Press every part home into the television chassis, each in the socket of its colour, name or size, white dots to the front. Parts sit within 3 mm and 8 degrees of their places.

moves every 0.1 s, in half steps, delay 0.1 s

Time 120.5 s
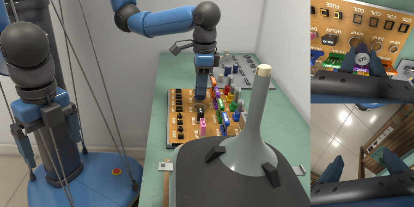C530 R443591364500600500567500575094e394554423 L533597442500600501507499600033e475550493

L497512495
L500504500
hold
hold
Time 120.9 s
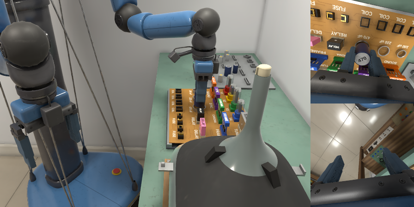C530 R443591364500600500567500575094e394554423 L532601437500600500507500600033e475550492

L499502498
L499506498
L500508500
L498512501
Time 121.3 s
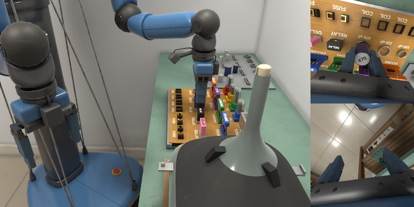C530 R443591364500600500567500575094e394554423 L532601437500600500507500600033e475550492

L498520501
L498526501
L497528503
L495534504
